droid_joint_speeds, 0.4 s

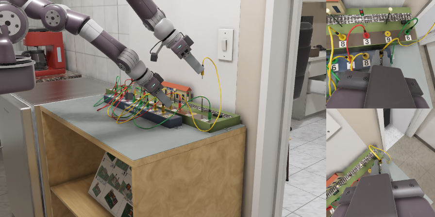R joints 6 32 29 77 -81 18 101, 634 -321 224, 56 -37 -74, -55 -83 0, 10. L joints -42 61 41 26 -54 21 71, 594 -198 85, 64 -18 -75, -28 -96 -1, 10. Torso joints 824. Base. Camera -167 -1174 408, 58 77 -27, 80 -61 -1

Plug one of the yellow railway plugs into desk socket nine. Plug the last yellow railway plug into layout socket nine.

[0.00, 0.00, 0.00, 0.00, 0.00, 0.00, 0.00, 1.00, 0.00, 0.14, -0.11, -0.05, 0.03, 0.01, -0.03, 1.00, 0.000, 0.000, 0.000, 0.000]
